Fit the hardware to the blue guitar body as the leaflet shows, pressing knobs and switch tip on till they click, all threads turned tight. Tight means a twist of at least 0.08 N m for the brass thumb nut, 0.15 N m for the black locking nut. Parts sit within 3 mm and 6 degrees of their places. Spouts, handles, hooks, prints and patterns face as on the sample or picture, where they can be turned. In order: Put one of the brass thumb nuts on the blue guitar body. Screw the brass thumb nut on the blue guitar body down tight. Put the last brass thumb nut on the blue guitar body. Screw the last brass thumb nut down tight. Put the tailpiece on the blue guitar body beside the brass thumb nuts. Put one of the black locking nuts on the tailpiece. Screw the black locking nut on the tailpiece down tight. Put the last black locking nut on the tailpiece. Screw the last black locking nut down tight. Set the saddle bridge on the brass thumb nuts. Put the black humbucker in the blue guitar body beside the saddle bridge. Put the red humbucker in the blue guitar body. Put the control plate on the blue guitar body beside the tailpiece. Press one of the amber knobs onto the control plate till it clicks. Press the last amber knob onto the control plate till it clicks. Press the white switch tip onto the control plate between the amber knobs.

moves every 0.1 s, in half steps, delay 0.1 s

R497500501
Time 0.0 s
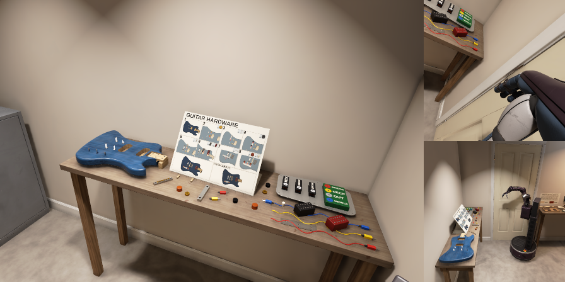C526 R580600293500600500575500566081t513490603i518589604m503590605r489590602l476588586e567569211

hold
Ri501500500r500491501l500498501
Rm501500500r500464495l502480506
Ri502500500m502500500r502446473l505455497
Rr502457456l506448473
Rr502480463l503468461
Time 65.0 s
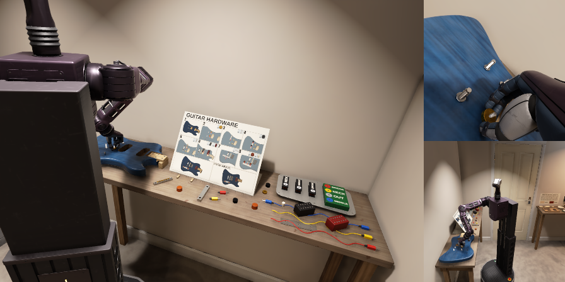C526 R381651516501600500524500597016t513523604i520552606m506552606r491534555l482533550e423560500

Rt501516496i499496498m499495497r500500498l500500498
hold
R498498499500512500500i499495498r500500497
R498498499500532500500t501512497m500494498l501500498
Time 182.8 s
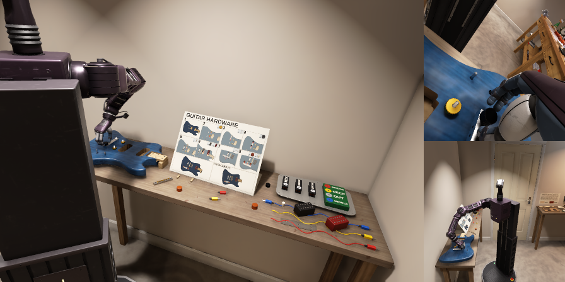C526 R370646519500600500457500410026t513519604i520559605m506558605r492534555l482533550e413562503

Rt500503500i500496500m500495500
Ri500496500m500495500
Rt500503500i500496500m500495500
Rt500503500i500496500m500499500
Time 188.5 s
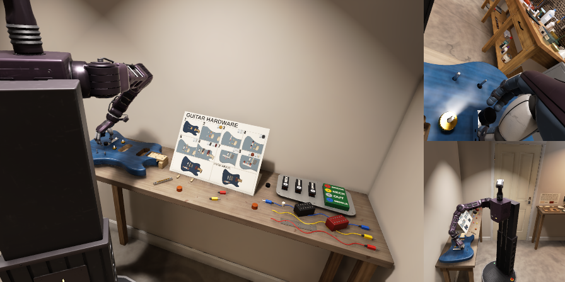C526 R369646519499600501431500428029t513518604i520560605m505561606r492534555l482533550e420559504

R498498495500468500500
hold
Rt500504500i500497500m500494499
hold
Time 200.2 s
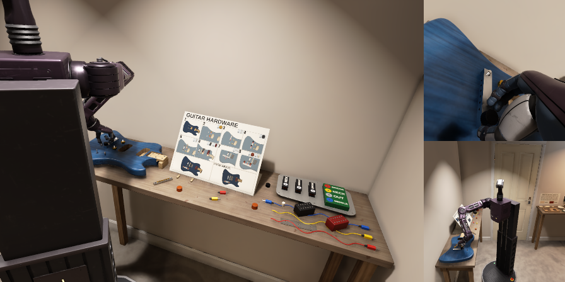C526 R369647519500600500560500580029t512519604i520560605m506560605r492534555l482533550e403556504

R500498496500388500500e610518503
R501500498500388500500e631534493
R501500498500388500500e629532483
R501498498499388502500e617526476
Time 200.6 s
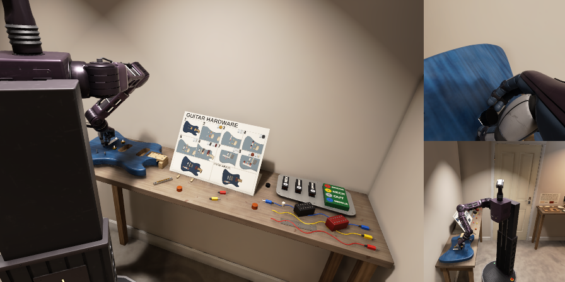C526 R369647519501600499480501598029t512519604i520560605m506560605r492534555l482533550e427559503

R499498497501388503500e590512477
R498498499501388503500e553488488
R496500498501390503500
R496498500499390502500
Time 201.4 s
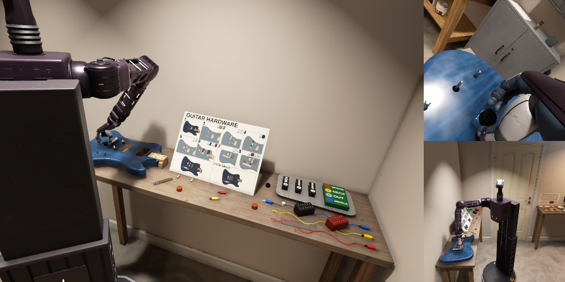C526 R369646519499600501400499500029t512519604i520560605m506560605r492534555l482533550e427549504

R500498496498402499500e472544499
R499500497499392497500e465560496
R501500498501390498500e455566494
R502500496501418498500
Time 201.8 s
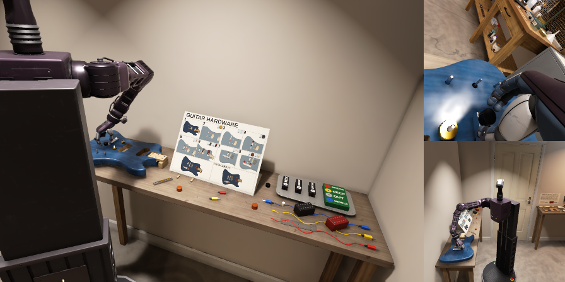C526 R369647519500600500425500434029t513519604i520560605m506560605r492534555l482533550e419559504

hold
R500498496498490499500e494512498
Rt500502500i500498500m500498500
Rt500505500i500495500m500496500
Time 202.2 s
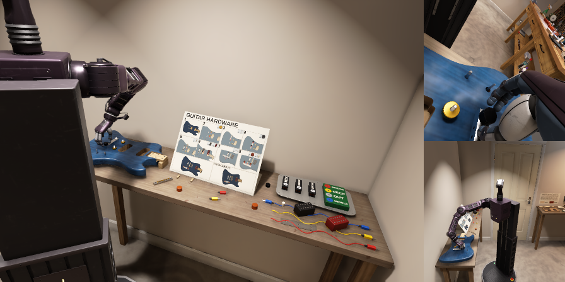C526 R369647519500600500446500416029t513519604i520560605m506560605r492534555l482533550e416563503

R499500497m500496500
Rt500504500i500495500m500496500
Rt500504500i500495500m500496500
Rt500504500i500495500m500496500
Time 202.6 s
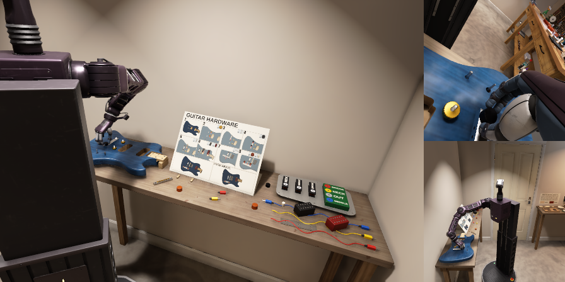C526 R369647519500600500446500416019t513523604i520554605m506555605r492534555l482533550e416563503

Rt500499500i500495500m500496500
Rt500502500i500499500m500499500
Rt501510497i499496498m500497498r500500499
Rt502518494i499493497m499494497r500500497l500500498
R499498497500502500500t502521493i499491497m499492497l501500498
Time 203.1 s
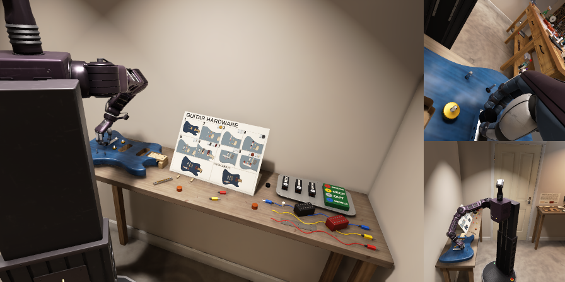C526 R369647519500600500446500416015t513525604i520552605m506552605r492534555l482533550e416563503

R499498497502532501500t502519494m499492497
R497498497503576499500i498490497m500492497r500500498l501501498
R499498497503610499500r500500498
R497498497500620500500t502516494i498491497m500494497r500500498l500500498
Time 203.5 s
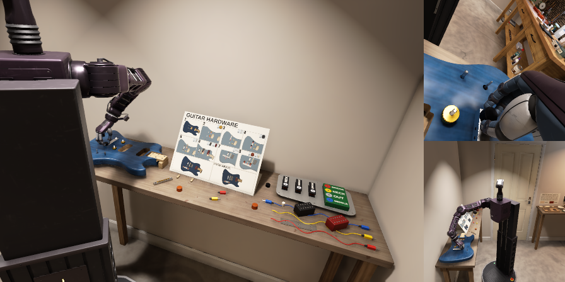C526 R369647519501600500422501437012t512526604i520551605m505551605r492534552l482534547e426559503

R497498497499620502500t502518494m500493497r500500498l500500498
R494498498499620502500t503518493i498490496r500500498
R494496498501616503500i498491497r500500498l500500498e486448507
R496496500502608501500t505519493r500501498e485476505
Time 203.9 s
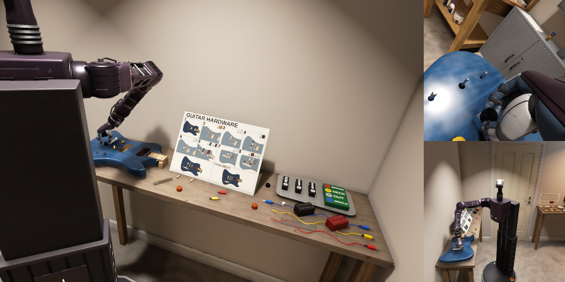C526 R370647519500600500400500504012t511526604i520550605m505551605r492534550l482534545e431552503

R497498501501604498500e503510499
R496498500501610498500e521550492
R498498499501608498500e526576485
R498498499501594498500e515576485
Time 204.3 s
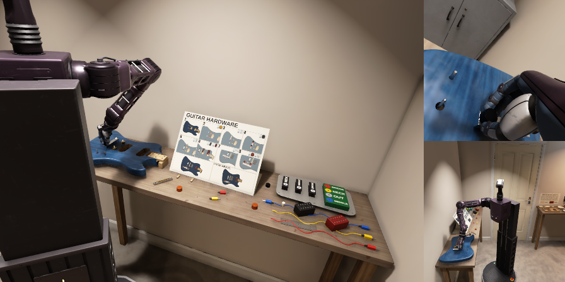C526 R369647519500600500436500577012t511525604i520550605m505551605r492535548l482534544e433557502

R498498499500576500500
R498498499500568500500t506517494i498493497m500494497r500501499l500501499
R498498499500566500500t507519494i498492497m500493497e460520503
R498498499500568500500
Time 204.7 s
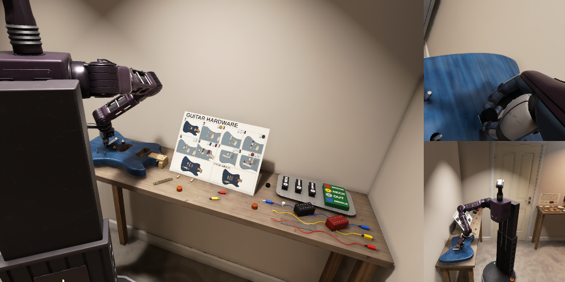C526 R369647519500600500483500599012t509526604i521550605m505552605r492535547l482534543e429566501

R498498499501566498500t509519494r499501499e443502506
R498498499501568498500t510519493i497492497m499492496e428484511
R500498500501566498500e411458515
R498498499500568500500t512519493i497491496e411454510
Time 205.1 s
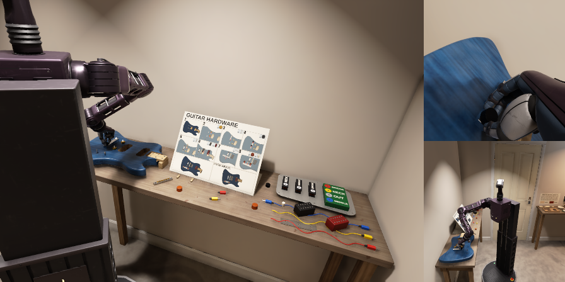C526 R370647519500600500528500596011t508527604i520550605m505551604r491536547l482535543e416564503

R496496500500568500500e420462503
R496496500500568500500i498489496m501496499e429470498
R496496500500558500500t509511497i499493498m500497499e443484496
R493496501500534500500t502501500i500499500m499500500
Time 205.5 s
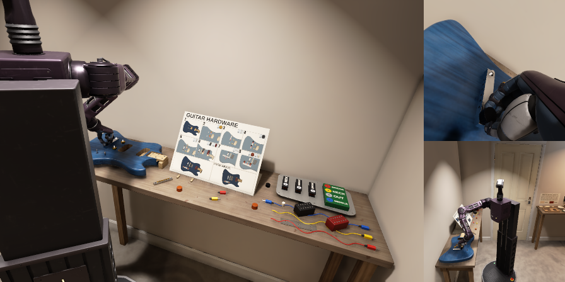C526 R370647518500600500563500578010t507528603i520552605m505549603r491536547l482535543e405559504

Rt500497500i500502500m499503500
Rt501496500i500504500m500505500
Rt503492500i500507499m500509500r500499501l500500501
Rt505492501i500506500m501510501
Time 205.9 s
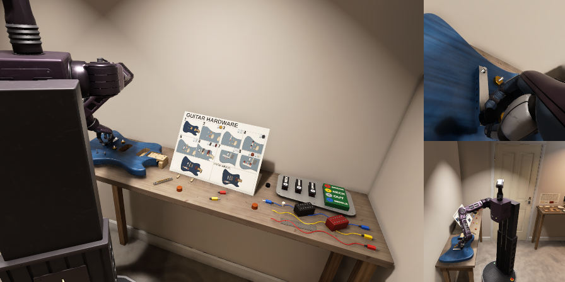C526 R370647519500600500574500567017t506524604i520555605m504553604r491536547l482535543e401558503

Rt505494501m501506501r500500504l501498504
Rt504498500r500499503l500499503
Rt502500500r500499506l501499505
hold
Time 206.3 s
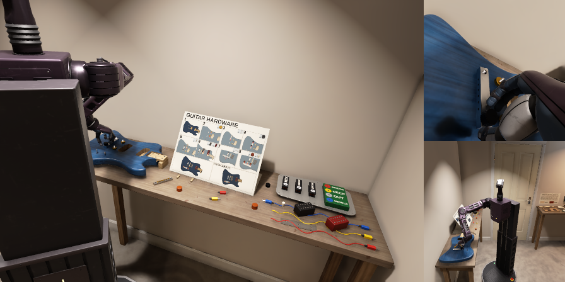C526 R369647519500600500574500568030t512518604i520560605m505560605r491535550l481534546e401558503

Rr500499504l501499503
Rr500500502l500500501
Rl500500501
R499498497500498500500
R499498497502468501500
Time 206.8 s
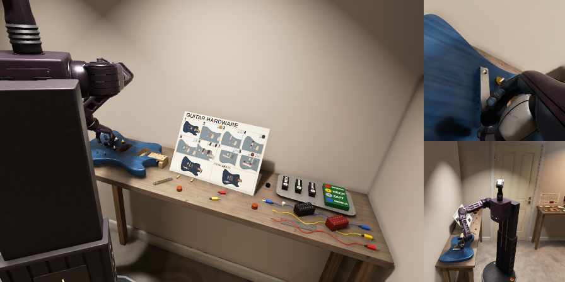C526 R369647519500600500574500568029t512518604i520560605m505560605r491534555l482533550e401558503

R501498498502426501500e523474508
R502500496500398500500e548478510
R502500494500392500500e579498508
R500498494500424500500e575514503
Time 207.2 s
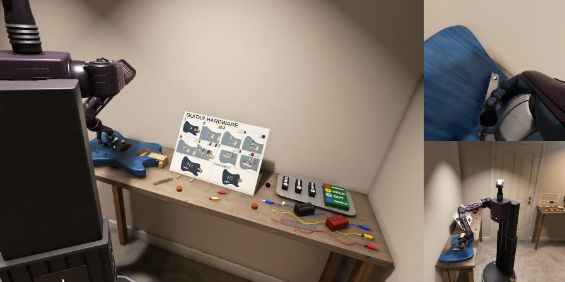C526 R369647519500600500533500594029t512518604i520560605m505560605r491534555l482533550e410554505

R500498496502462501500
hold
Rt501503500i500497500m500498500
Rt501505500i500495500m500496500
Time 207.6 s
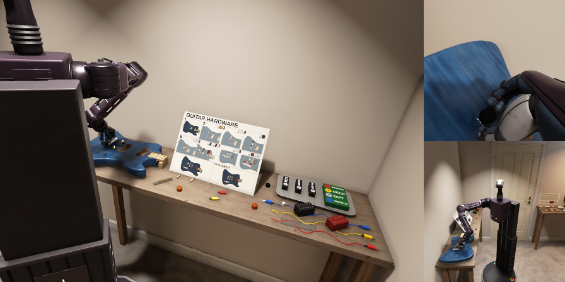C526 R370647518500600500507500600029t512518604i520560605m505560605r491534555l482533550e415556505

Ri500495500
Rt500504500i500495500m500496500
Rt500504500i500495500m500496500
Ri500495500
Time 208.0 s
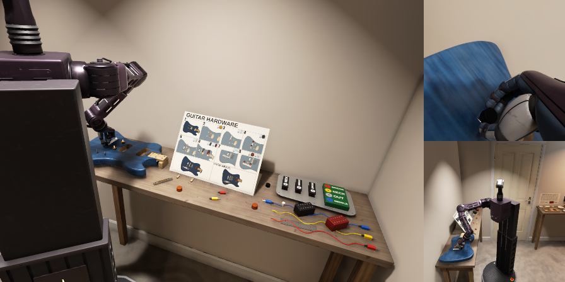C526 R370647518500600500508500600020t513523604i520554605m505556605r491534555l482533550e415556505

Rt500499500i500499500m500496501
Rm500496500
Rm500495500
Rt500507499i499495499m500498499
Rt501513497i499491498m500496498r500500498l500500498
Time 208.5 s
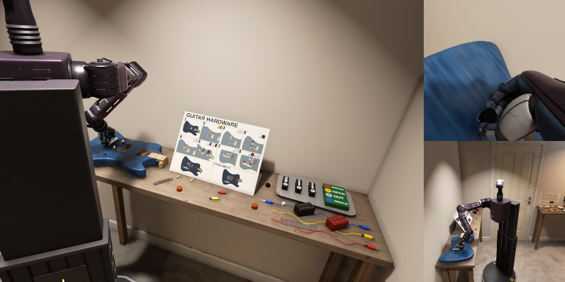C526 R370647519500600501508500600017t513523604i520553606m505551606r491534555l482533550e415556505

Ri499492498m500496497l501500498
R499498497501502498500t501513496i499492497m500494497r500500498
R499498497500518500500i498492497r500500498l501501498
R499498497500538500500r500500498
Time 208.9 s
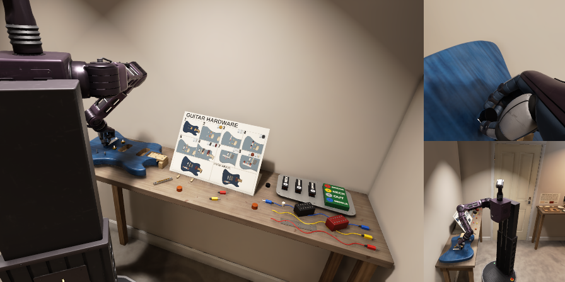C526 R370647519500600501512499599013t512525604i521551605m505551605r491534553l482533548e415556505

R499498497500550500500r500500498l500500498
R499498497500554500500e476516496
R501498498500556500500t504512497r500500498l500500498e467508497
R501498498500556500500e458494497
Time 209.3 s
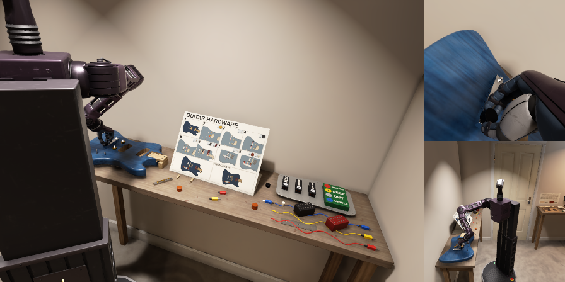C526 R370647519500600500546500589013t510525604i520551605m505552605r491534551l482533546e410560504

R499498497500556500500t506513496r500501498l500501498e451486497
R499498497501554498500t505511497i499494498m500495498r500500498e452488495
R499498497501538498500t502505499i500498499m500498499r500500499l501500500e465490496
R499498497t500499500i500501500m500501500r500500501l500499501
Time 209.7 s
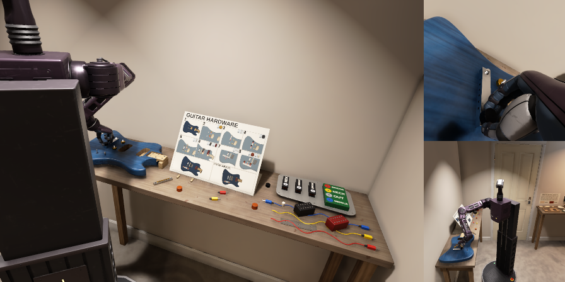C526 R370647519500600500573499569014t509525604i521550605m506552605r492534548l482534544e401558503

R499498497500504500500t501497500i500503500m500502500
Rt501496500i500505500m500504500r500500501
Rt502493500i500509500m500507500r500500502l500500501
Rt502496500i499507500l501499502
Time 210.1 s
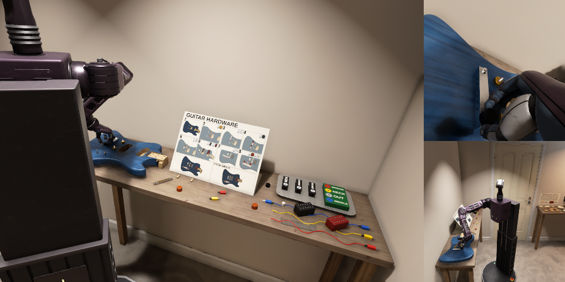C526 R370647519500600500574500567024t510520604i521556605m506557605r492534550l482533545e401557503

Rl501499502
Rr500500502l501499502
Rt501500500
Rr500500502l500500502
Rr500500502
hold
Rr500500502l500500501
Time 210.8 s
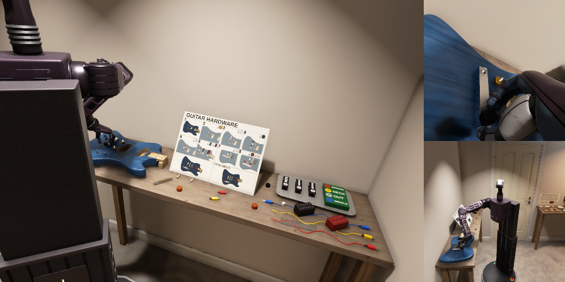C526 R370647519500600500574500567030t512518604i520560605m506561605r492534554l482532549e401557503

R499498497500484500500
R498498499500446500500
R499500497500410500500l500501501
R499500497500392500500e568488509
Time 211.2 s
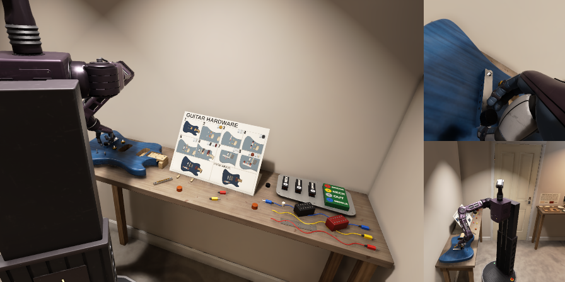C526 R369647519500600500557500582030t512518604i520560605m506561605r492534555l482532550e402556504

R500500496500406500500e585508505
R501498498500444500500
hold
R496498498
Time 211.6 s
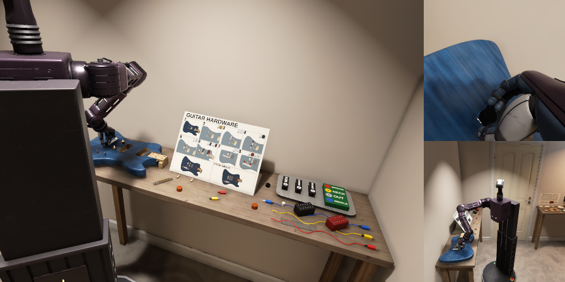C526 R370647519500600500508500600030t512518604i520560605m506561605r492534556l482533550e415556505

Rt500504500i500496500m500495500
hold
Rt500504500i500496500m500495500
Rt500504500i500496500m500495500
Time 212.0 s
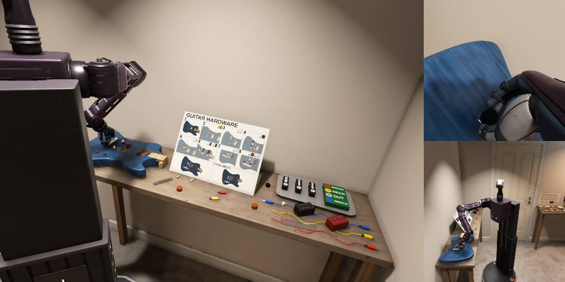C526 R369647519500600500508500600023t512521604i520557605m506556605r492534556l482533550e415556505

Ri500496500m500495500
Rt500503500i500495500m500495500
Rt500499500i500495500m500499500
Ri500495500
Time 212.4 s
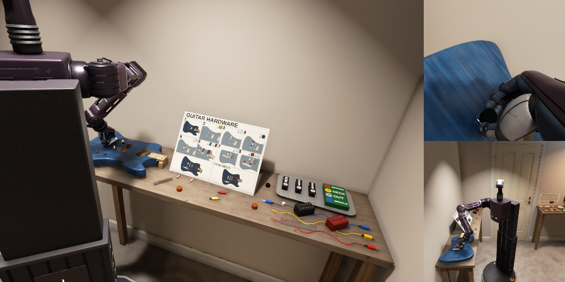C526 R370647519500600500508500600016t512523604i520552606m506553606r492534556l482533550e415556505

Rt501506499i500498499m499496498r500500499l500500499
Rt501513497i499495498m499492497r500500497l501500498
R499498497500508500500
R499498497502526501500t501513496i499494498l501500498
R499498497502544501500m500493497r500500498l501500498
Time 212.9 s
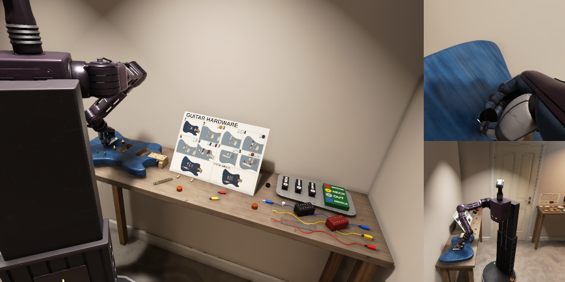C526 R370647519500600500512500599014t512525604i520551605m505551605r492534553l482533549e414557505

R499498497500554500500r500500498
R499498497500556500500r500500498l500500498e471512496
R499498497500556500500e462502497
R499498497500554500500t506514496i498494498m500492497r500500498l500500498e451492497
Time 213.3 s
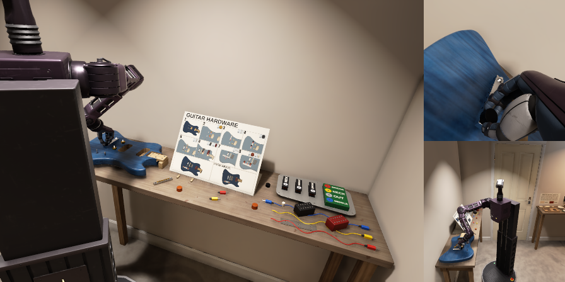C526 R370647519500600500541500591013t509525604i520551605m505551605r492534551l483533547e411559504

R499498497500556500500t507515495i498493497r500500498e450486496
R499496497500548500500t505509498i499496499m500495498r500500499e460486496
R496496498500530500500t501501500i500499500m499499500r500500501l500500501
Rt501498500i500502500m499501499
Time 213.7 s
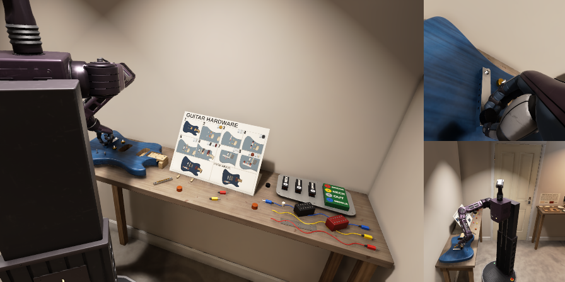C526 R370647519500600500571500571013t508526604i520550605m506551606r492534549l482533545e402558503

Rt501496500i500504500m499503499
Rt502493500i500509500m500508499r500500501l500500501
Rt503493500i500508500m500508500r500500503l500500501
R499500497t503497500m500505500l500500503
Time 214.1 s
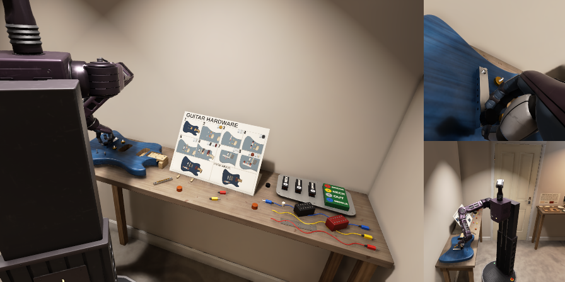C526 R370647519500600500574500567021t508521604i520555605m505555605r492534551l482533546e401557503

Rt503500500r500501503
Rr500500502l500499502
Rl500500501
Rl500500501
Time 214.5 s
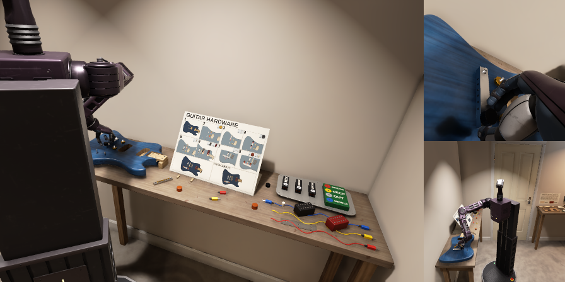C526 R370647519500600500574500567029t512519604i520560605m505560605r492534555l482533550e401558503

Rr500500501
hold
R499498497500496500500
R499498497501466498500
R499498497501426498500e523472508
R500500496498398499500e548478510
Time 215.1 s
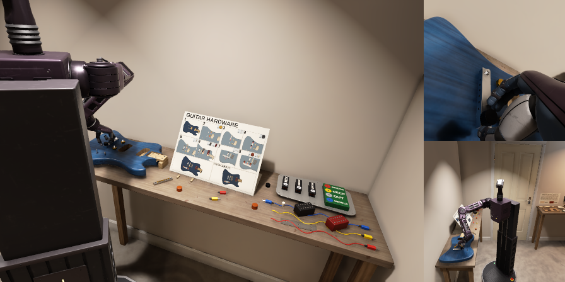C526 R369647519500600500564500577029t512519604i520560605m505560605r492534555l482533550e402557503

R500498496498392499500e586500508
R502498496500424500500
R501498498502464501500
hold
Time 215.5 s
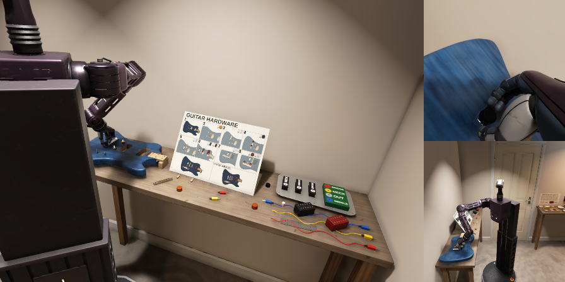C526 R370647518501600500509500600029t512519604i520560605m505560605r492534556l482533550e414555505

Rt501502500i500497500m500497500
Rt501504500i500496500m500496500
Ri500496500m500496500
Ri500496500m500496500
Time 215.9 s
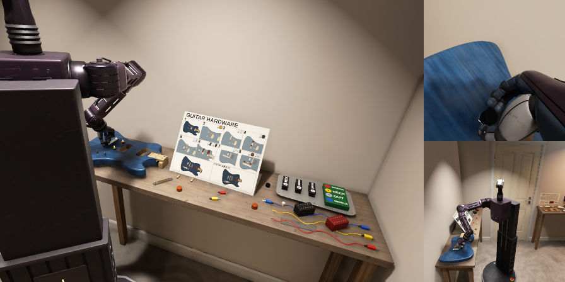C526 R369647519501600500508500600024t513521604i520558605m505557605r492534556l482533550e415555505

Rt500502500i500496500m500496500
Rt500502500i500496500m500496500
Rt500503500i500496500m500496500
Ri500495500m501500500
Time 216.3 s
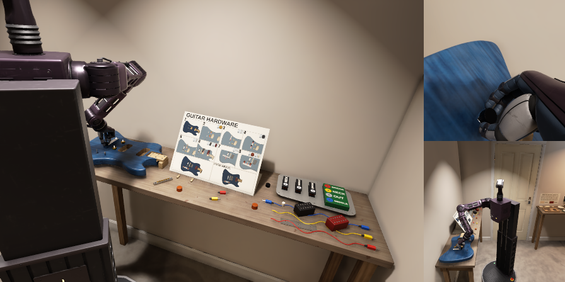C526 R370647519500600500508500600017t513523604i520553605m505553605r492534556l482533550e415555505

Rt500498500i500495500m500501500
Rt500504499i499498499m500497499
Rt501511497i499496498m499494498r500500498l501500498
Rt500508498i499497498m500495498
Rt500509498i499495498m500495498r500500497
